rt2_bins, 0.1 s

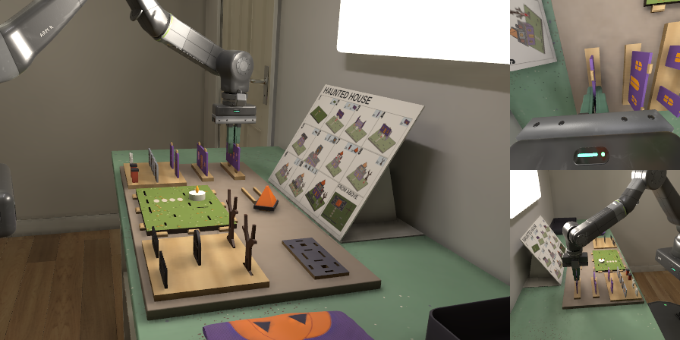R 715 66 83, 0 0 -100, -99 17 0, 3. Base. Camera 165 -1072 366, 46 85 -26, 88 -47 4

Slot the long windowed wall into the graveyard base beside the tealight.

0 125 124 139 128 128 128 255 128 128 128
